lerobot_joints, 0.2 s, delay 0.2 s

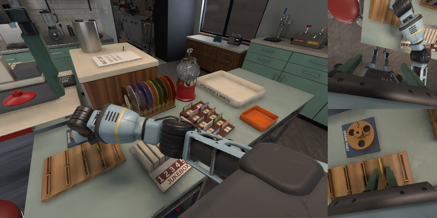R joints 86 -1 -67 54 40 -78 51, 656 1 57, 40 0 -91, 0 -100 0, 22. L joints 138 16 -69 92 -59 115 -93, 362 48 465, 0 0 -100, 0 -100 0, 110. Torso joints 465. Base. Head -32 38. Camera 149 -46 555, 67 -42 -62, -53 -85 0
{"right_j1.pos": 85.9, "right_j2.pos": -1.2, "right_j3.pos": -67.3, "right_j4.pos": 54.0, "right_j5.pos": 39.7, "right_j6.pos": -78.0, "right_j7.pos": 50.8, "right_grip.pos": 20, "left_j1.pos": 137.8, "left_j2.pos": 16.4, "left_j3.pos": -69.5, "left_j4.pos": 91.6, "left_j5.pos": -58.7, "left_j6.pos": 114.9, "left_j7.pos": -92.5, "left_grip.pos": 100, "t1.pos": 464.6, "forward.pos": 0.0, "left.pos": 0.0, "turn_left.pos": 0.0, "pan.pos": -32.1, "tilt.pos": 38.2}

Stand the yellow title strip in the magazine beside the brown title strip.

{"right_j1.pos": 85.3, "right_j2.pos": -1.5, "right_j3.pos": -67.5, "right_j4.pos": 53.0, "right_j5.pos": 39.3, "right_j6.pos": -76.9, "right_j7.pos": 50.6, "right_grip.pos": 20, "left_j1.pos": 137.8, "left_j2.pos": 16.4, "left_j3.pos": -69.5, "left_j4.pos": 91.6, "left_j5.pos": -58.7, "left_j6.pos": 114.9, "left_j7.pos": -92.5, "left_grip.pos": 100, "t1.pos": 464.6, "forward.pos": 0.1, "left.pos": 0.2, "turn_left.pos": 0.0, "pan.pos": -32.0, "tilt.pos": 38.2}
